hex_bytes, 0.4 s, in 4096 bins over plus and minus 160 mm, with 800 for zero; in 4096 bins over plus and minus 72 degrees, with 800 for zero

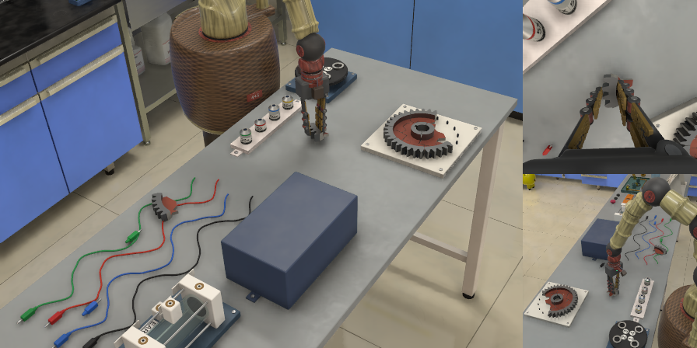R 70 1251 1805, 0 100 -1, 92 0 38, 30. Base. Camera 1304, -5 62 78, 100 7 0

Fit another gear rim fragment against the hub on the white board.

685A3A60B8007FE638CFD800800800
